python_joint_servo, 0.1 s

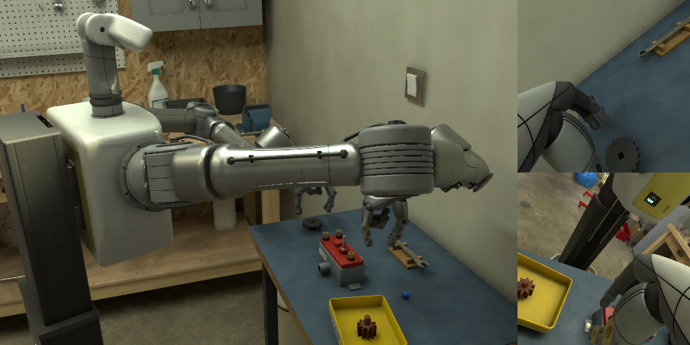R joints 84 81 -99 89 -44 89 54, 492 -363 149, 0 0 -100, -77 64 0, 15, tips 15 32 134, 16 78 137, 7 47 80, -11 43 71. L joints 69 37 -79 120 36 -80 83, 585 -19 65, 0 0 -100, -95 32 0, 66, tips 12 -10 134, 25 -92 136, 7 -92 135, -11 -43 72. Torso joints 704. Base. Camera -232 -1016 692, 50 78 -37, 83 -55 -4
right.servo_j([1.473, 1.414, -1.729, 1.555, -0.769, 1.560, 0.950])
right.gripper.move(0.015)
right.move_thumb(0.015, 0.032, 0.134)
right.move_index(0.016, 0.078, 0.137)
right.move_middle(0.007, 0.047, 0.080)
right.move_ring(-0.011, 0.043, 0.071)
left.servo_j([1.205, 0.648, -1.370, 2.100, 0.625, -1.394, 1.444])
left.gripper.move(0.066)
left.move_thumb(0.012, -0.010, 0.134)
left.move_index(0.025, -0.092, 0.136)
left.move_middle(0.007, -0.092, 0.135)
left.move_ring(-0.011, -0.043, 0.072)
torso.move(0.704)
base.move(0.000, 0.000, 0.000)

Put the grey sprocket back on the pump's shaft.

right.servo_j([1.463, 1.439, -1.730, 1.489, -0.797, 1.642, 0.859])
right.move_index(0.016, 0.078, 0.138)
right.move_ring(-0.011, 0.043, 0.072)
left.servo_j([1.201, 0.648, -1.369, 2.097, 0.623, -1.388, 1.443])
left.move_middle(0.007, -0.092, 0.136)
